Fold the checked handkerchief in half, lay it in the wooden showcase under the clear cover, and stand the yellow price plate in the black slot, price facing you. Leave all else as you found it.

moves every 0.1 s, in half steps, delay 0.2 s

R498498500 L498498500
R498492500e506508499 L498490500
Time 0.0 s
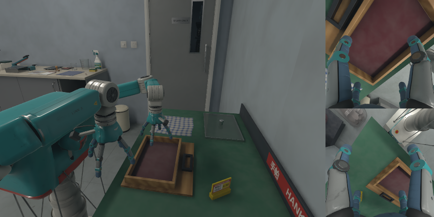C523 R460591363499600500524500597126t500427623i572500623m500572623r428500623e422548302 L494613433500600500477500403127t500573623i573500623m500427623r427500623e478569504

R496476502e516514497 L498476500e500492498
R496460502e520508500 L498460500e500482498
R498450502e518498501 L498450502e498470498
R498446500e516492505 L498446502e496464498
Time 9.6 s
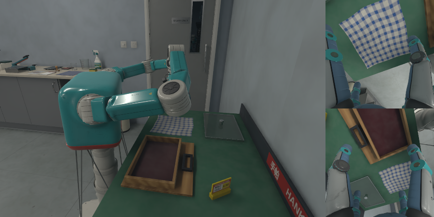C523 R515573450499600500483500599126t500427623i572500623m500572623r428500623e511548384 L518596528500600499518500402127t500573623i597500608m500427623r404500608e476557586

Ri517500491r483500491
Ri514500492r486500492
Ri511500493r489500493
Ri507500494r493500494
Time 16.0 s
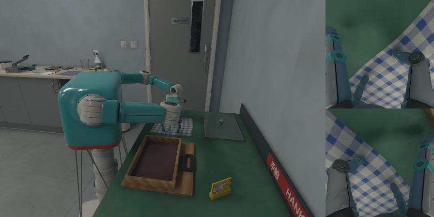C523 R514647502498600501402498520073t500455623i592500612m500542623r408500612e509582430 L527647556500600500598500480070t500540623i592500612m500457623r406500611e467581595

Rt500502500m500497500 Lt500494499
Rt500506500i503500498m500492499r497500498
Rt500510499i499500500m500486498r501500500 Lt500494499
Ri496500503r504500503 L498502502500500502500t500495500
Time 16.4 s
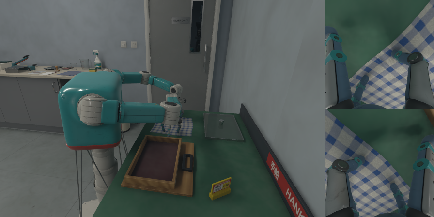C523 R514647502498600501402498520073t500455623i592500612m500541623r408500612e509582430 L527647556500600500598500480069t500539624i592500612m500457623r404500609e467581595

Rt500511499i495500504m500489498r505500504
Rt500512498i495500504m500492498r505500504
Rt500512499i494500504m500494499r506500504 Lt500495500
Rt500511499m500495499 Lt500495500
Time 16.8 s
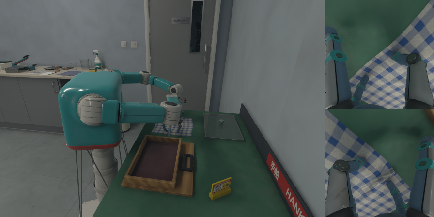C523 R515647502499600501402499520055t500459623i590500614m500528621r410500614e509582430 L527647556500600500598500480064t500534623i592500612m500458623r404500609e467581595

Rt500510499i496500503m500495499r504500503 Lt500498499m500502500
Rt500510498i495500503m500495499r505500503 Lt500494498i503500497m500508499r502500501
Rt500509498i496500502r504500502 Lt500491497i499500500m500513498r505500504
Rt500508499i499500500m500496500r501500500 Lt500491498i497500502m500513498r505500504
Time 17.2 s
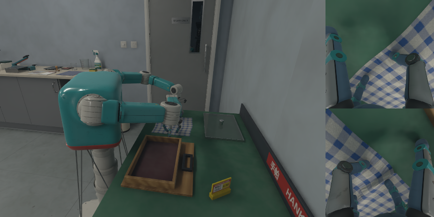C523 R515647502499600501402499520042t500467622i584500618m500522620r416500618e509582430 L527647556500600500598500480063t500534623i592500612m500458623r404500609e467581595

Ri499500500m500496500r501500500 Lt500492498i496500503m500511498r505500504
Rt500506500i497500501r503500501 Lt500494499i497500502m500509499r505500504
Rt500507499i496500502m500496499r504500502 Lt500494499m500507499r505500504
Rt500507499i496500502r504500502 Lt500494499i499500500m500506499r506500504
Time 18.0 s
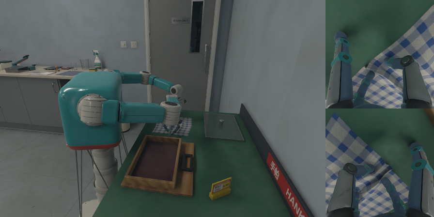C523 R514647502498600501402498520023t500478621i577500622m500514619r423500622e509582430 L527647556499600500598501480028t500518620i581500620m500477620r416500617e467581595

Rt500504499i501500499m500498500r499500499 Lt500495499m500504499r505500503
Rt500505499m500497500 Lm500504499r505500502
Rt500505499m500497499r500500499 L500498500t500497500
Ri499500500r501500500 Lm500503499
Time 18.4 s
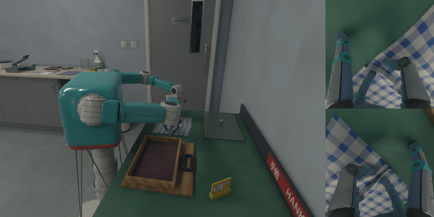C523 R514648502499600501402499520018t500480621i576500622m500512619r424500622e509582430 L526647556499600500598501480019t500513620i581500620m500481620r422500621e467581595

Rt500504499m500498499 Lt500498500m500503500
Rt500504499m500498500 Lt500498500r501500501
Lt500497500m500503500
Rm500498500 Lt500497500
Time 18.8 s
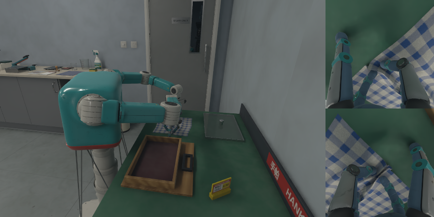C523 R514648502499600501402499520013t500483621i575500622m500509618r424500621e509582430 L527647556499600500598501480013t500511620i581500620m500485619r424500621e467581595

R496500499t500503500 Lm500503499
Rm500498500 L498500500t500497499m500503499
Rt500503500
Rt500504499m500498499 L498500502502500500500t500506503i507500495m500493504r495500498
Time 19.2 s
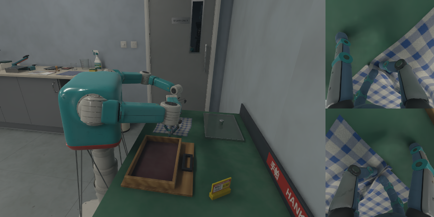C523 R514648502499600501402499520009t500485620i575500622m500507618r424500621e509582430 L527647556499600500598501480007t500507620i581500620m500487619r424500622e467581595

Rm500498499 Lt500502504i516500488m500496505r480500487
Rt500504499m500498499 Lm500497504
Rm500498500 Lt500500503m500500503
Lt500498502m500502502
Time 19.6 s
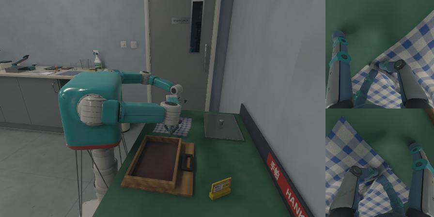C523 R514648502499600501402499520005t500487620i575500622m500505618r424500621e509582430 L527647556499600500598501480008t500507621i587500616m500486621r413500616e467581595

R498498500500500500500m500498500 L500498500t500497501m500503501
Rt500502500 Lt500496501m500504501
Rm500498499 Lt500495500m500506500
Rt500503499m500498499 Lt500495500m500501500
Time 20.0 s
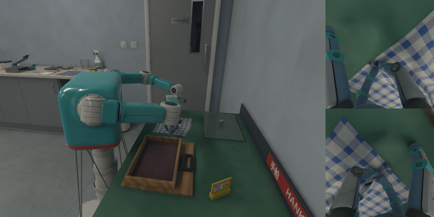C523 R514648502499600501402499520002t500489620i575500622m500504618r424500621e509583430 L527647556499600501598501480004t500505623i595500610m500487624r404500609e467581595

Rm500497499 Lt500496498i501500499m500507497
L498504500t500492495i499500501m500513494r503500503
R498500502 L494508499t500490494i495500504m500516492r505500504
R498504502500500502500t500503499 L495512497498500500500i493500505
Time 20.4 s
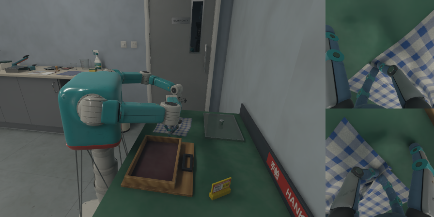C523 R514648502499600501402499520001t500489620i575500622m500504618r424500621e509582430 L527646556499600501598501480000t500502624i595500610m500488624r404500609e467581595

L497514497i494500505r505500504
Li495500504r505500504
Li494500504r506500504
Li496500503r506500504
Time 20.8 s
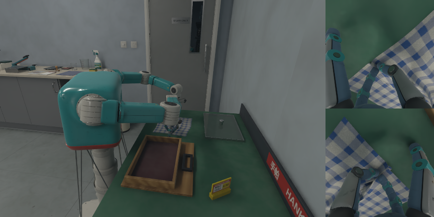C523 R514648502498600501402498520001t500489620i575500622m500504619r424500622e509583430 L527647556500600500598500480000t500502624i589500614m500489624r409500613e467581595

Lr506500504
R498502502 L495512497i498500501r506500503
R498500502 L495510497i499500500r505500503
R498498502 L497508497
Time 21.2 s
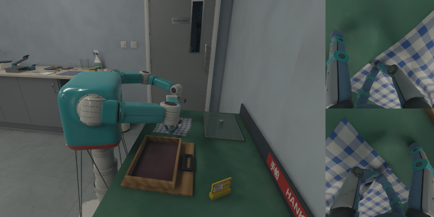C523 R514648502498600501402498520001t500489620i575500622m500504619r424500622e509583430 L527647556500600500598500480000t500502624i585500618m500489624r416500618e467581595

Rm500497499 Li498500501r504500502
R498496502 L497506497i495500503r502500501
Rt500503499
R500494500 L497504497r502500500
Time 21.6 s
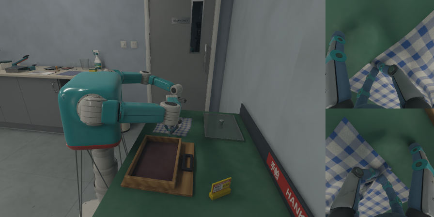C523 R514648502498600500402498520001t500489621i575500622m500504619r424500622e509583430 L527647556499600500598501480000t500502624i583500618m500489624r421500621e467581595

R500492500t500504499m500497499 L495500497
R500484500 L497492497r502500501
R498476500m500496498 L497482497
R498466500498500498500t500504498m500495498 L498468500500500498500
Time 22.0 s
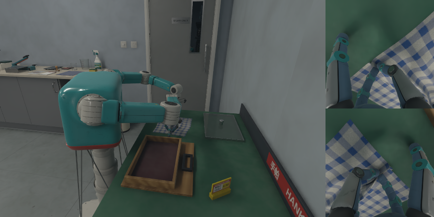C523 R514647502498600500402498520000t500490621i575500622m500503619r424500622e509582430 L526646556499600500598501480000t500502624i578500621m500490624r424500621e467581595

R498460500 L498460500
R498458500500502498500 L498458500
R498462500 L500462500
R498476500t500505497m500495497 L500476500
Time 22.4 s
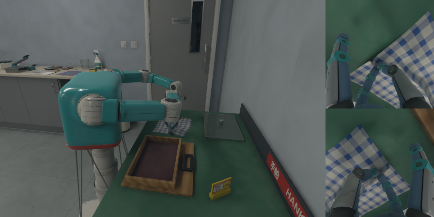C523 R514641502499600500402499520000t500490621i575500622m500503620r424500622e509579430 L526641556500600500598500480000t500502624i578500621m500490624r424500622e466578596

L498490500
hold
hold
hold
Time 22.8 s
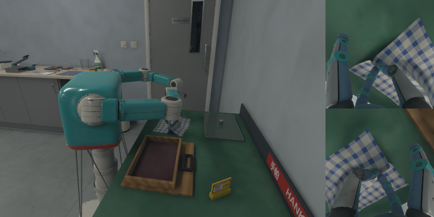C523 R514636502499600500402499520000t500490621i575500622m500503620r424500622e510576430 L527636556500600500598500480000t500502624i578500621m500490624r424500622e466576597

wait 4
R498474500 L498474500
R498448500 L498446500
R498422500 L498422500500500498500
R498408500 L498408500
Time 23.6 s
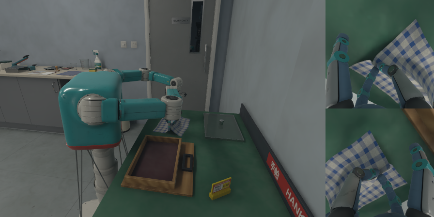C523 R514632502499600500402499520000t500490621i575500622m500503620r424500622e510575430 L527632556500600500598500480000t500502624i578500621m500490624r424500622e466575597

R498398500e501440506 L498396500
R498396500 L498394500
R498400500 L498402500
R496410499 L500412500
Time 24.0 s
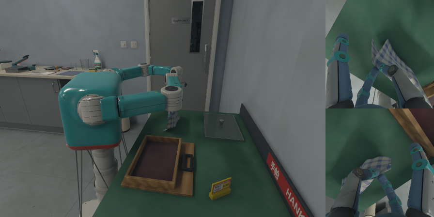C523 R514612502499600500402499520000t500490621i575500622m500503620r424500622e511565430 L526612556500600500598500480000t500502624i578500621m500490624r424500622e466566597

R496432499 L498430500
R498450500 L498448500
R500474500 L498474500
R500490500
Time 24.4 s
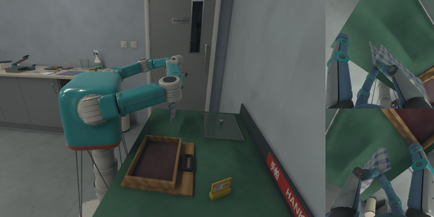C523 R514595502499600500402499520000t500490621i575500622m500503620r424500622e509554431 L526595556500600500598500480000t500502624i578500621m500490624r424500622e467557596

L498498500
hold
hold
hold
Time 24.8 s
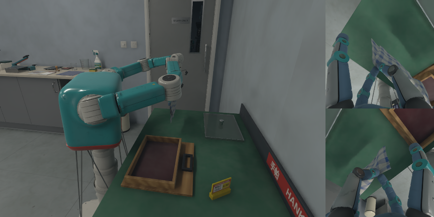C523 R514593502499600500402499520000t500490621i575500622m500503620r424500622e509553431 L526593556500600500598500480000t500502624i578500621m500490624r424500622e467556595

B500500498
B501500490
B501500476
L500498498 B501499461
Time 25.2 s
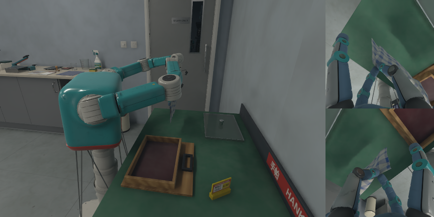C523 R514593502499600500402499520000t500490621i575500622m500503620r424500622e509553431 L527593556500600500598500479000t500502624i578500621m500490624r424500622e467556595

R498496498 L499496496 B502498450
R500498498 B503496442
L502500498 B504495435
R500498498 B504492432
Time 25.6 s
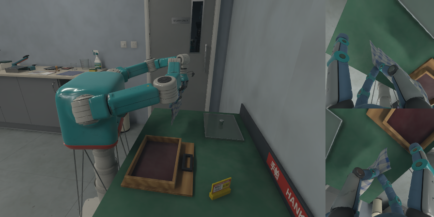C523 R518593490500600500405500533000t500490621i575500622m500503620r424500622e505553422 L537593542500600500594500467000t500502624i578500621m500490624r424500622e481556590

B504490434
L500496500 B503487438
R500498500 B503484443
B502481447
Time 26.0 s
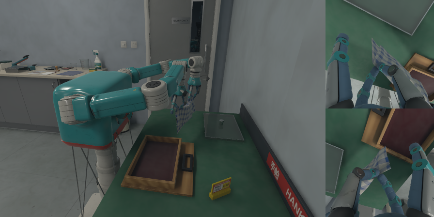C523 R522593469500600500415499553000t500490621i575500622m500503620r424500622e495553406 L553593515500600500585500447000t500502624i578500621m500490624r424500622e508556574

B502479457
B501477464
L496498501 B501475478
B501474485
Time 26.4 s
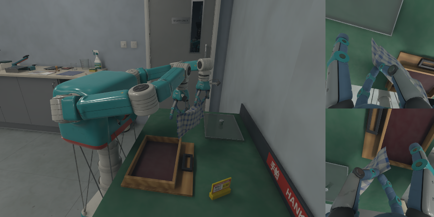C523 R523593453499600500425499566000t500490621i575500622m500503620r424500622e485553395 L560593494500600500575500434000t500502624i578500621m500490624r424500622e527556559

L497496503
hold
hold
L498498501
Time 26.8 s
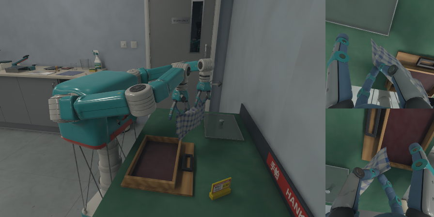C523 R522593452500600500426499567000t500490621i575500622m500503620r424500622e482553393 L560593492500600500574500433000t500502624i578500621m500490624r424500622e529556556

hold
R497496503
hold
hold
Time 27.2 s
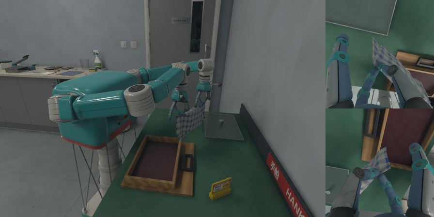C523 R522593451500600500426499568000t500490621i575500622m500503620r424500622e481553393 L560593491500600500573500432000t500502624i578500621m500490624r424500622e530556556

hold
B500500500
hold
hold
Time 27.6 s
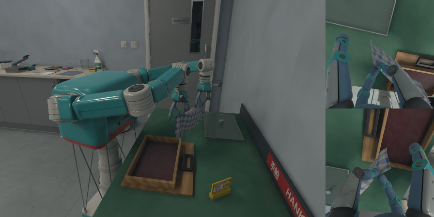C523 R522593451499600500426499568000t500490621i575500622m500503620r424500622e481553393 L560593491500600500573500432000t500502624i578500621m500490624r424500622e530556555

R502498506500498500500 L501498508500498500500
R503500508 L502500512
L494494506
R494496494 L491496492
